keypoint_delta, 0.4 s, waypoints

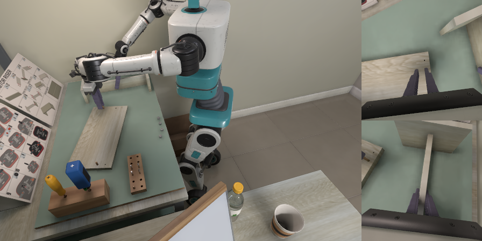R -442 735 1110, -33 94 -9, -27 0 96, 16. L -472 708 880, 0 100 0, -1 0 100, 20. Base. Camera 1534, -3 69 72, 100 4 0

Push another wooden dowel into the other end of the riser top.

R500501500496499515504500484 L500518499500501500500500500 B500500500
